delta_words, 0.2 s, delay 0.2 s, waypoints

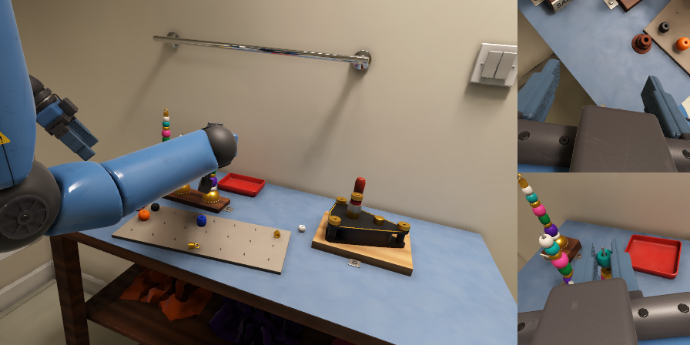R -89 227 763, -13 26 96, 99 0 14, 19. L -390 265 759, 60 77 23, 36 0 -93, 94. Camera 399, 3 36 93, 100 -10 0

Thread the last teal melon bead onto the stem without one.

R down 12 tipaway 0 open 12 L right 0 tipaway 0
